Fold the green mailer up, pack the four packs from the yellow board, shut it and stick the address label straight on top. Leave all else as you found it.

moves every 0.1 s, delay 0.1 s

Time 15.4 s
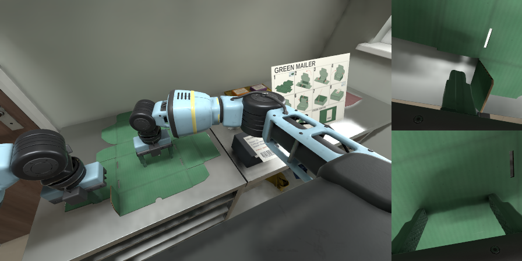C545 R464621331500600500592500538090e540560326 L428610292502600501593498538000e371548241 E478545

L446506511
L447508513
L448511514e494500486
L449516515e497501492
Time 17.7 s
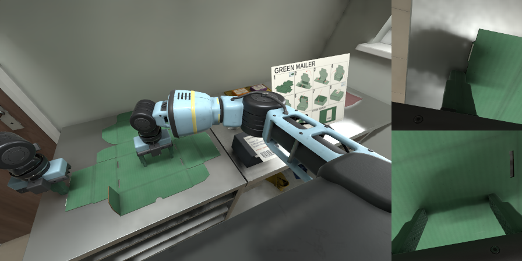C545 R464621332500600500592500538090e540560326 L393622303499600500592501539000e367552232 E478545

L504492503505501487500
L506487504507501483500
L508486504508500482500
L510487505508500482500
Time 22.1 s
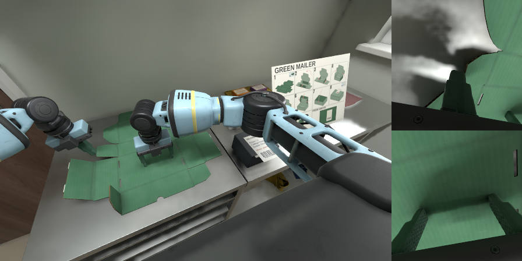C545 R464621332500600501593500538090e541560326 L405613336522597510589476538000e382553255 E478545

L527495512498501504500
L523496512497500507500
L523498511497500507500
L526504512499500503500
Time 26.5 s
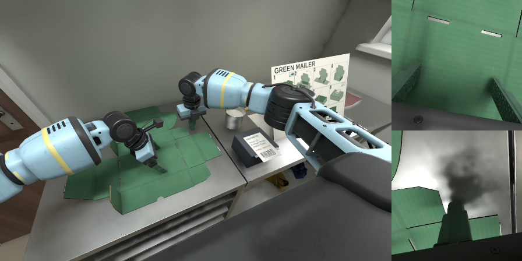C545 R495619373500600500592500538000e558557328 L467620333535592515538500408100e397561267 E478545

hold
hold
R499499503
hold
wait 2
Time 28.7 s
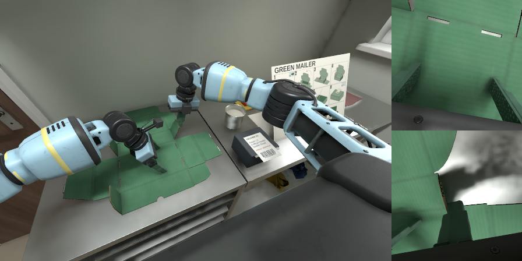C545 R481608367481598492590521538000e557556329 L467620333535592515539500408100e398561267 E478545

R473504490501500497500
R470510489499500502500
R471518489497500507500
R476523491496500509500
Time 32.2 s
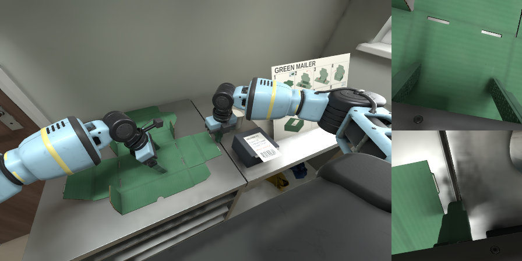C545 R523621356500600500592500538000e591556323 L467620333535592515539500408100e397561267 E478545

R490504497
R494503499499499501500
R496497500497500507500
R496492500494500513500
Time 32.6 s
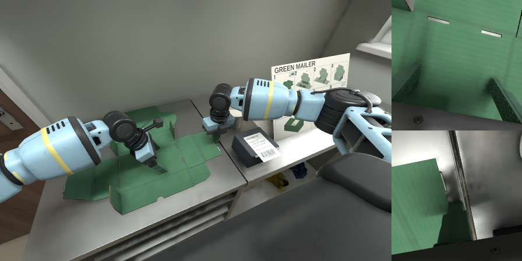C545 R521621355497600499592503538000e591557323 L467620333535592515539500408100e397561267 E478545

R495487500493500516500
R493486499493500517500
R491487498493500518500e515500493
R488489496493500518500
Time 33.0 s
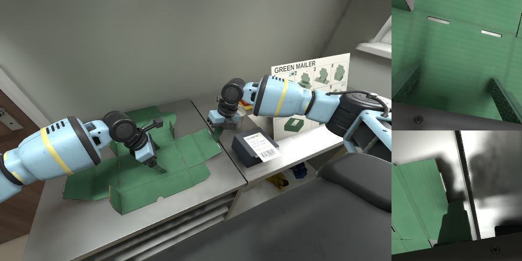C545 R519616355477597490589525537000e596557320 L467620332535593515539500408100e397561267 E478545

R482490494494500516500
R476489492495499512500
R469488489497499507500
R468485488499500502500
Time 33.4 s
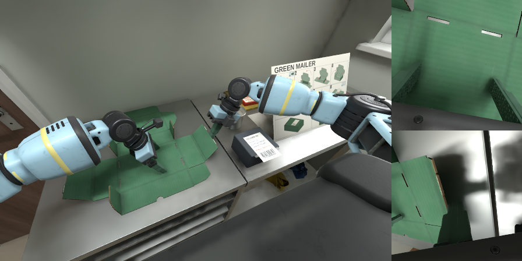C545 R511610351458589483582545535000e598558319 L467620332535593515539500408100e397561267 E478545

R469484488501500497500
R470485489503500493500
R471487489503500492500e472487513
R474489490502500493500
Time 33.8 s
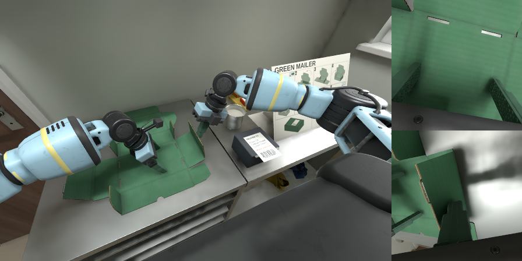C545 R499603346466593486586537536000e588555324 L467620332535592515539500408100e397561267 E478545

R484494495
R497499500501500498500
R519503509502500495500
R537507517504500491500
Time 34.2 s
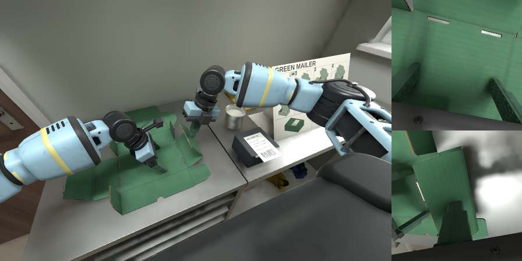C545 R498602346472595488588530537000e586553325 L467620332535592515539500408100e397561267 E478545

R545511520505500488500
R544513518506499486500
R539514505505499487500e515494494
R533513490504500489500
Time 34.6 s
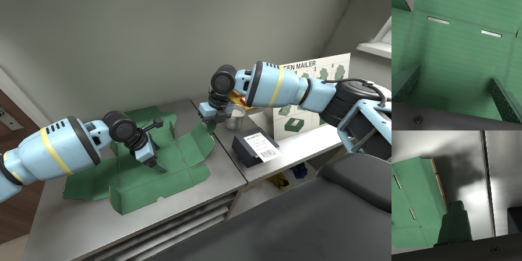C545 R517607351490599496591511539000e592551323 L467620332535592515539500408100e397561267 E478545

R525511474503501492500
R517510462502500495500
R507512458501500497500
R496515460501500497500
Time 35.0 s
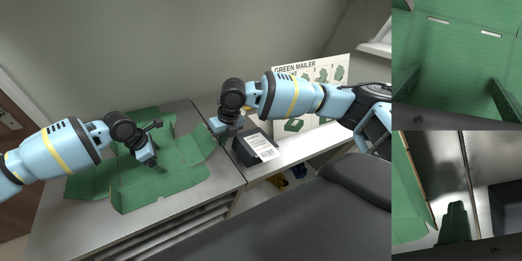C545 R524611337498600500592501539000e600552319 L467620333535592515539500408100e397561267 E478545

R482518467
R472520476e475509511
R479514487
hold
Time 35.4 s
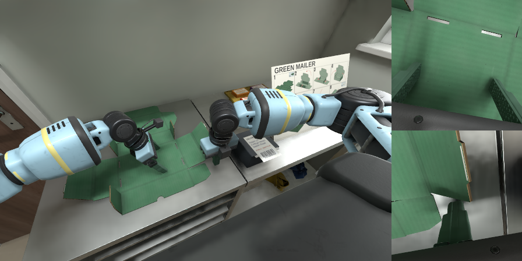C545 R517618326500600501592499539000e594555322 L467620333535592515539500408100e398561267 E478545

hold
hold
R496508500
R492515498
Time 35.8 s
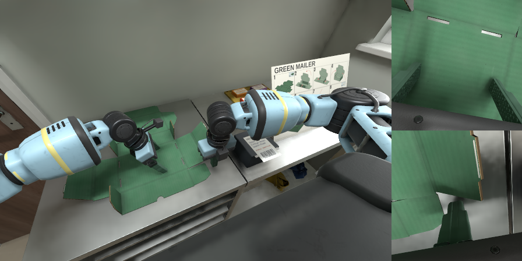C545 R515620325500600500592500539000e592556322 L467620333535592515539500408100e397561267 E478545

R490511497
R490503497
R492503498
R495502499499500501500
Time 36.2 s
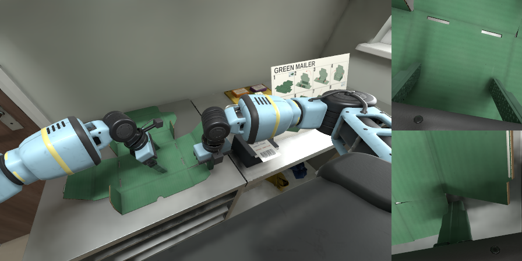C545 R512622324501600501592499538000e588558324 L467620333535593515539500408100e397561267 E478545

R495494499496500508500
R494486499494500514500
R492481499493500517500
R490481498493500516500
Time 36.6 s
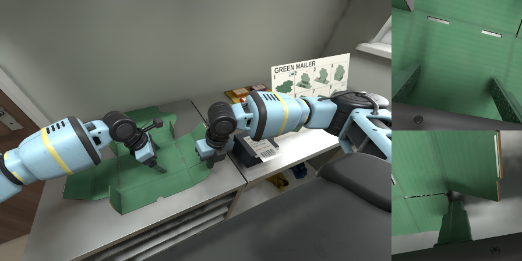C545 R512618323489599495592512538000e593557322 L467620333535593515538500408100e397561267 E478545

R485482496496500511500
R480483494498500506500
R476487492500500501500
R477493492502500496500e472494513
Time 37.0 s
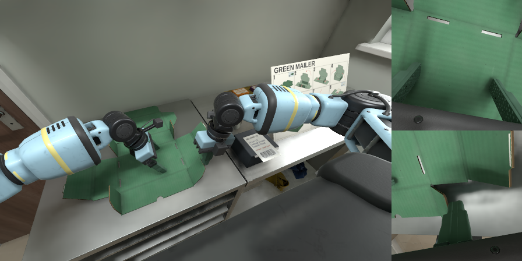C545 R506610321476597490589526537000e596556320 L467620333535593515538500408100e397561267 E478545

R478496492503500493500e465493514
R477498491503500492500e461495513
R472504489501500497500e465501510
R469510488499500503500
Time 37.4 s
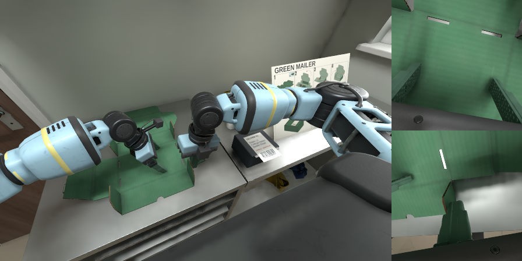C545 R496608317486599494591515538000e582554326 L467620333535593515538500408100e397561267 E478545

R472518490497500507500
R476522491496500509500
R483523494497500507500
R489520497498500504500
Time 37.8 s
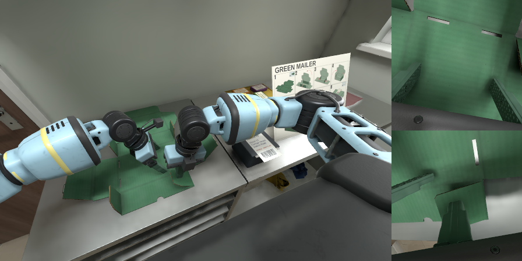C545 R484617311475596490589527537000e574561326 L467620332535593515538500408100e397561266 E478545

R495512499499500502500
R501502501500500500500
R513488506502500495500
R528473513504500488500
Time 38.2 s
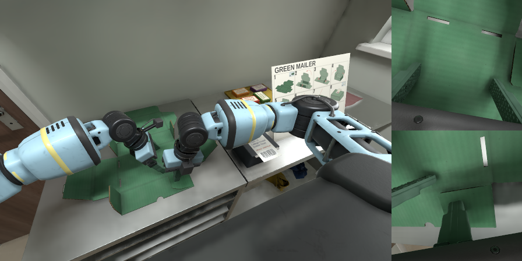C545 R484618311475596490589527537000e573563326 L467620332535592515538500408100e397561267 E478545

R538474518506500485500
R542486516507500484500e512477500
R538496498507500488500e513485499
R527502479506500494500e511494498
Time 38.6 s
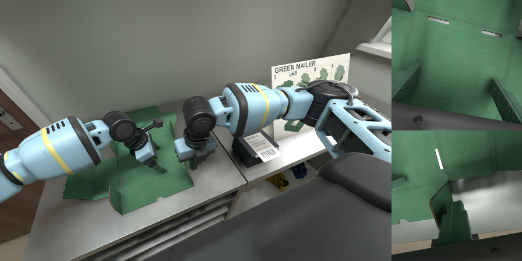C545 R499610317495600499592505538000e577554327 L467620333535593515538500408100e397561267 E478545

R507507467506500498500
R489506467506500501500
R488505479
R495502494
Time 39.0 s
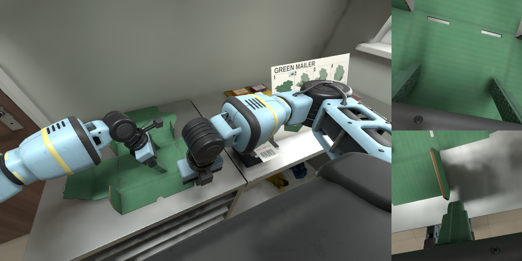C545 R501612303497600508592499539000e574554328 L467620333535592515538500408100e398561267 E478545

hold
hold
R498500505
R496499510
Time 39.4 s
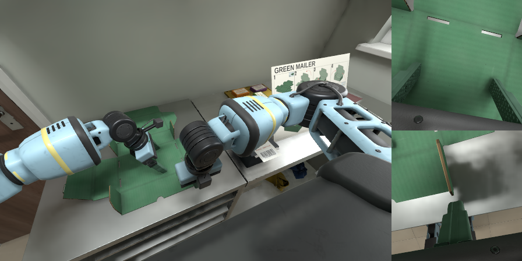C545 R500612304497600508592499539000e573554328 L467620333535592515538500408100e397561267 E478545

R494493514
R492487516
R490484519
R489485522
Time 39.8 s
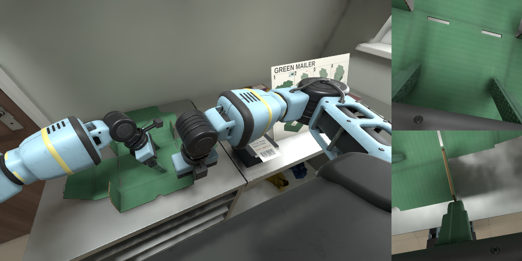C545 R498608308497600507592500539000e573552328 L467620333535593515538500408100e397561267 E478545

R489489526
R489494527
R488498528501500501500
R488502528
